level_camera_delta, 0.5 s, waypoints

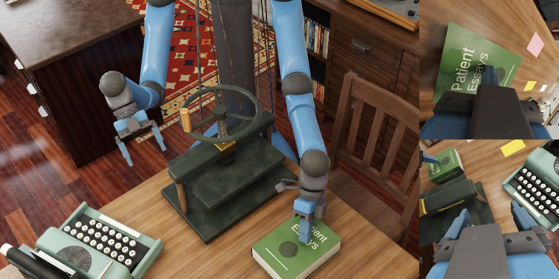R -292 998 930, 33 76 -56, -90 7 -43, 94. L 143 1166 724, -16 86 -49, -58 -49 -66, 0. Camera 1247, -8 71 70, 99 11 0

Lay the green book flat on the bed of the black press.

R499501500 L508523517501500500500
